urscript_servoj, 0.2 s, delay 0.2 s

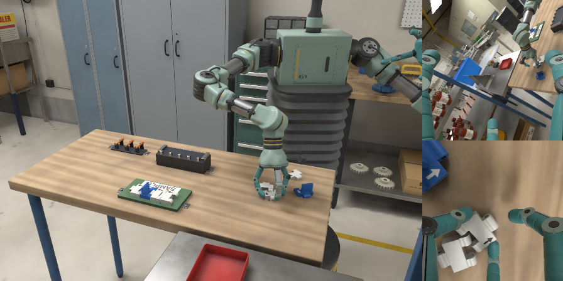R joints 80 41 -97 97 -138 78 -87, 580 -207 925, 32 4 -95, 58 -80 16, 56, tips 0 -39 146, 28 16 145, -31 20 146. L joints 37 43 26 136 -103 98 -137, 377 221 1320, 49 -86 -12, -83 -42 -37, 142, tips 0 82 147, 71 -41 147, -71 -41 147. Torso joints 444. Base. Camera 1535 -383 1571, -90 -2 -43, -2 100 -1
servoj([1.3969, 0.7079, -1.6902, 1.6979, -2.4022, 1.3683, -1.5125]) # right
rq_move(155) # right
set_thumb([0.000, -0.039, 0.146]) # right
set_index([0.028, 0.016, 0.145]) # right
set_middle([-0.031, 0.020, 0.146]) # right
servoj([0.6410, 0.7502, 0.4546, 2.3678, -1.8010, 1.7077, -2.3975]) # left
rq_move(0) # left
set_thumb([0.000, 0.082, 0.147]) # left
set_index([0.071, -0.041, 0.147]) # left
set_middle([-0.071, -0.041, 0.147]) # left
set_torso([0.444])
set_base([0.000, 0.000, 0.0000])

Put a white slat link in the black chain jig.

rq_move(209) # right
set_thumb([0.000, -0.023, 0.142]) # right
set_index([0.016, 0.009, 0.141]) # right
set_middle([-0.016, 0.008, 0.140]) # right
set_base([0.000, 0.000, -0.0001])
